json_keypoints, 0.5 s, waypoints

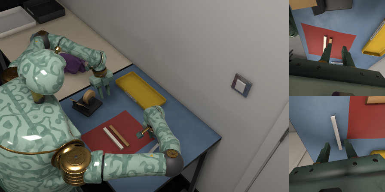R 514 -166 99, 16 2 -99, -21 98 -2, 41. L 445 161 172, 0 -25 -97, 100 0 0, 30. Base. Camera -96 -734 1282, 46 51 -73, 78 -63 5
{"right": {"points": [494.1, -168.3, 217.2, 520.0, -196.0, 99.3, 507.3, -136.5, 98.3]}, "left": {"points": [445.3, 191.1, 288.1, 469.7, 161.1, 171.7, 419.7, 161.3, 171.9]}, "base": [0.0, 0.0, 0.000]}

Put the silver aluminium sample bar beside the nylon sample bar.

{"right": {"points": [521.4, -163.0, 136.6, 547.4, -190.6, 18.7, 534.6, -131.0, 17.7]}, "left": {"points": [445.1, 190.9, 288.1, 469.6, 161.0, 171.8, 419.7, 161.2, 172.0]}, "base": [0.0, -0.2, 0.000]}
